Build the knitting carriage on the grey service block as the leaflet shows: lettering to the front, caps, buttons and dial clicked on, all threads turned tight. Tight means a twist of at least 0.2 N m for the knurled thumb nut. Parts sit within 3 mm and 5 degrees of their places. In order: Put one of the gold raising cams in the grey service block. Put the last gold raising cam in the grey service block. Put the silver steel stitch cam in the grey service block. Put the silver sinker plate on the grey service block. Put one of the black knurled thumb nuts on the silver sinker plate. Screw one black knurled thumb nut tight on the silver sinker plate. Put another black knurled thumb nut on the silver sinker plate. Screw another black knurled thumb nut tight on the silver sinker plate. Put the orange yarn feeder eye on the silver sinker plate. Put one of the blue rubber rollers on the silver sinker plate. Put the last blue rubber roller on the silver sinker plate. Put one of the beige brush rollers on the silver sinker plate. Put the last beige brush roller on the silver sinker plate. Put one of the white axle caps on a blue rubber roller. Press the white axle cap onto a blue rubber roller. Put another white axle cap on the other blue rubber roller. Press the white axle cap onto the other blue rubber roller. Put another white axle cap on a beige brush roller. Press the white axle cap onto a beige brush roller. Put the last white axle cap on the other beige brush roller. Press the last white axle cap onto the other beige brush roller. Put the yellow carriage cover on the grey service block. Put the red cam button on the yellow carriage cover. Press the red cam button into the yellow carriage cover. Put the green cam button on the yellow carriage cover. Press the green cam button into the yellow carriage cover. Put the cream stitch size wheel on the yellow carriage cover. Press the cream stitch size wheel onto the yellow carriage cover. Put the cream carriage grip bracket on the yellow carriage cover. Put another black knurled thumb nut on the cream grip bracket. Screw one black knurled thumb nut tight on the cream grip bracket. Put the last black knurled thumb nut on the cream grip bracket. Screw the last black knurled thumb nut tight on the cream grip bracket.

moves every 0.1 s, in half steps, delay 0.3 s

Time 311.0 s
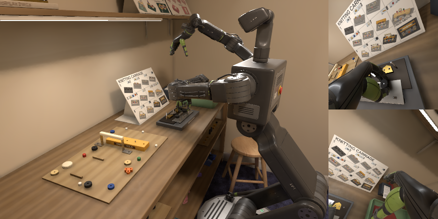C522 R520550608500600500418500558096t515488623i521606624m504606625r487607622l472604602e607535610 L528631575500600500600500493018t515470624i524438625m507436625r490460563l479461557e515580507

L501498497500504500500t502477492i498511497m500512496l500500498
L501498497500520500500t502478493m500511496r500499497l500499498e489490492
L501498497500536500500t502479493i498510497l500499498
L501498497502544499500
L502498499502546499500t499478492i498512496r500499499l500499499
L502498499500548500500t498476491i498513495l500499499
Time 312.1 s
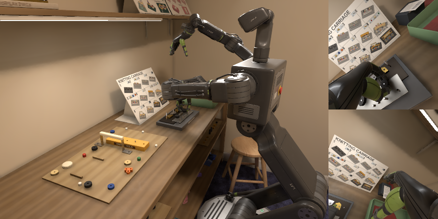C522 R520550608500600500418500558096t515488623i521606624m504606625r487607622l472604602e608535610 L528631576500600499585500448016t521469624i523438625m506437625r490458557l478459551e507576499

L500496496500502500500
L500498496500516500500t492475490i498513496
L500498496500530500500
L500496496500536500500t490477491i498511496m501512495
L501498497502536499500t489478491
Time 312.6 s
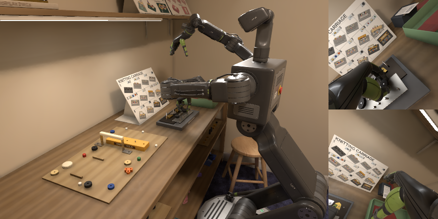C522 R521550608500600500418500558096t515488623i521606624m504606625r487607622l472604602e608535610 L529631576500600500583500444015t521468624i524438625m505437625r490458556l478459551e506576498

L500498496502524499500t487480492i498511496m502510495
Lt486481492i498509497
Lt487482493i499507498m501513495
Lm500514494
Lt494486496i499505499m499511496
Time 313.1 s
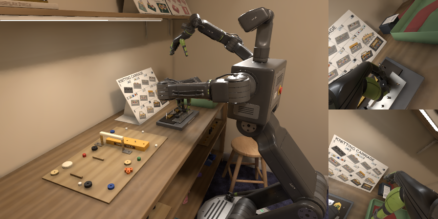C522 R520550608500600500418500558096t515488623i521606624m504606625r487607622l472604602e608535610 L529631576500600500565500424014t521467623i524440624m505436625r490458556l478459551e502575493

Lt496495499i499502500m499504499
Lt500501500i500499500m500499500
L496498493t499503500i500497500m500497500
Lt498505499i500496499m500495499
Lt495507500i500492500m500495500r500500503l500500503
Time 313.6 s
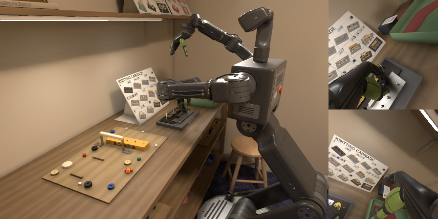C522 R521550608500600500418500558096t515488623i521606624m504606625r487607622l472604602e607535610 L529631576500600501564500423014t521467624i524440625m506435626r490458556l478459551e502575492

Lt494507500i499492500m500497500r500501504l500501503
Lt495504501i499493500m500499500r500502507l501502506
Li500498500m500501500r500501504l500501503
Li500501500r500499503l500500503
L501494497t499502500r500500502l500500502
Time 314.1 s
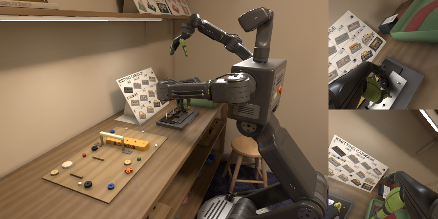C522 R520550607500600500418500558096t515488623i521606624m504606625r487607622l472604602e607535610 L528631575500600500564500423029t518474624i524431625m506429625r490458559l478459553e502575492

L501474497
L501454497t499502500r500500502e497470504
L499444498r500500502l501500501
L499446498t500499500
L501466497r500501501
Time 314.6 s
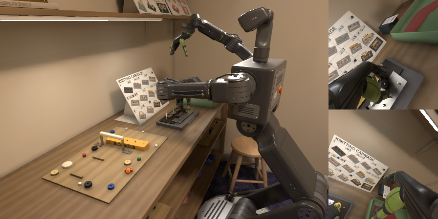C522 R520550608500600500418500558096t515488623i521606624m504606625r487607622l472604602e608535610 L529629575500600500564500423031t515476624i523430625m506430625r490459564l478460558e502574492

L501488497l500501501
hold
hold
hold
Lt500504501i500495502m500504498
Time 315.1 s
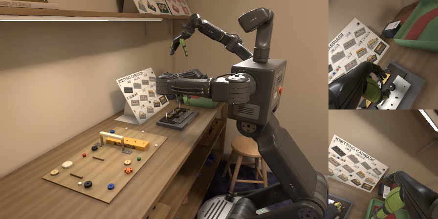C522 R520550608500600500418500558096t515488623i521606624m504606625r487607622l472604602e608535610 L529619575500600500564500423031t515476624i523430625m506430625r490460566l479461559e501568492

Lt500515502i498483503m499517486
Lt500527501i494474501m499524469
Lt501531498i494472497m500520460
Lt501523497i494480496m501509465
Lt500512497m501502479
Lm500501491
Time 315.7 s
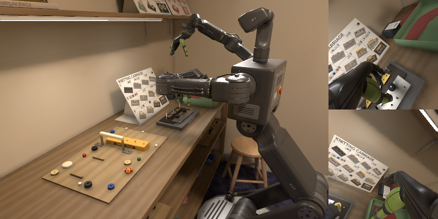C522 R520550608500600500418500558096t515488623i521606624m504606625r487607622l472604602e608535610 L529619576500600500564500423050t515495626i520409628m505451603r490460566l478461560e501568492

hold
hold
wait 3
B498507497
B496519491
L498496492500500500500 B493532483
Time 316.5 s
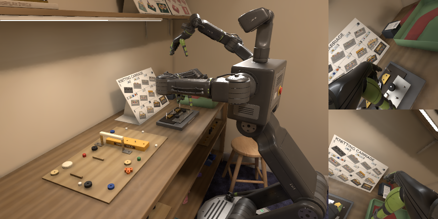C522 R520550608500600500418500558096t515488623i521606624m504606625r487607622l472604602e608535610 L529619576500600500564500423071t515512623i515396624m506457575r490460566l478461560e501568492

B490544477
B488553473
B487558471
B488558471
B489555472
